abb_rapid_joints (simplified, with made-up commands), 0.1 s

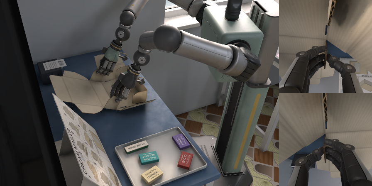R joints 113 40 -123 109 -46 -13 47, 635 -162 871, 51 17 -84, -31 95 0, 0, tips 0 -9 144, 23 6 145, 0 5 146, -23 5 146. L joints 117 8 -122 110 -70 -13 117, 566 71 872, 51 16 -85, -31 95 -1, 0, tips 0 8 144, 23 -6 145, 0 -7 146, -23 -7 146. Torso joints 626. Base. Camera 599 1220 1820, -9 -78 -62, -99 11 1
T_ROB_R: MoveAbsJ [113.1,39.7,-122.8,108.6,-46.4,-13.1,47.5], v10, fine, tool0;
T_ROB_R: g_MoveTo 0.0;
T_ROB_R: Set_thumb [0.0,-9.1,144.3];
T_ROB_R: Set_index [23.0,5.7,145.1];
T_ROB_R: Set_middle [0.0,5.3,146.2];
T_ROB_R: Set_ring [-23.0,5.2,146.4];
T_ROB_L: MoveAbsJ [117.2,8.3,-121.6,110.5,-70.0,-12.6,117.3], v10, fine, tool0;
T_ROB_L: g_MoveTo 0.0;
T_ROB_L: Set_thumb [0.0,7.8,143.9];
T_ROB_L: Set_index [23.0,-6.2,145.1];
T_ROB_L: Set_middle [0.0,-6.6,145.7];
T_ROB_L: Set_ring [-23.0,-6.9,146.4];
Set_torso [625.7];
Set_base [0.0,0.0,0.0];

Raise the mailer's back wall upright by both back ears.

T_ROB_R: MoveAbsJ [112.1,41.7,-123.5,111.7,-45.2,-16.3,47.2], v150, fine, tool0;
T_ROB_R: Set_thumb [0.0,19.5,126.5];
T_ROB_R: Set_index [23.0,-6.2,140.2];
T_ROB_R: Set_middle [0.0,-13.5,136.4];
T_ROB_R: Set_ring [-23.0,-10.3,138.7];
T_ROB_L: MoveAbsJ [116.1,6.5,-122.0,112.3,-71.1,-15.0,121.1], v150, fine, tool0;
T_ROB_L: Set_thumb [0.0,-18.4,126.5];
T_ROB_L: Set_index [23.0,7.4,139.3];
T_ROB_L: Set_middle [0.0,7.3,139.3];
T_ROB_L: Set_ring [-23.0,12.1,136.4];
Set_torso [624.6];
